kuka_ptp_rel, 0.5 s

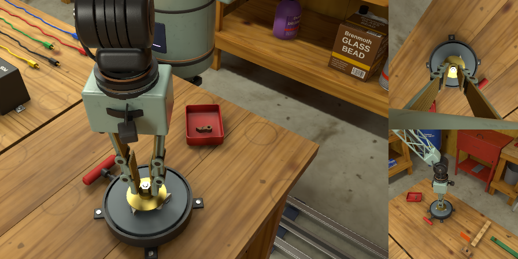R joints -38 44 95 0 41 4, 683 508 95, 0 0 -100, 55 -83 0, 26. Torso joints 151. Camera 963 853 660, -55 -45 -70, -62 78 -1

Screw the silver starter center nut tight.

PTP_REL {A1 -0.15, A2 0.02, A3 -0.08, A4 -0.52, A5 0.16, A6 -43.94}
